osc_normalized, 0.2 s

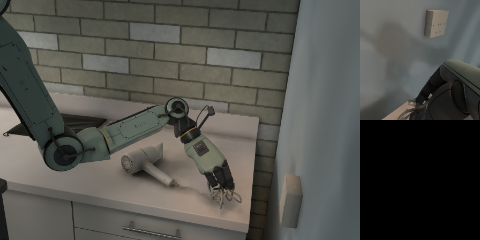R 366 -525 103, 25 -43 -87, -86 -51 0, 7, tips 19 39 148, 21 74 149, 8 54 76, -14 51 68. Camera -589 -576 671, 91 19 -37, 23 -97 4

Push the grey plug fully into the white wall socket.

[-0.138, -0.037, 0.038, -0.002, -0.005, -0.135, 1.00, 0.000, 0.000, 0.000, 0.000, 0.000, 0.000, 0.000, 0.000, 0.000, 0.000, 0.000, 0.000]
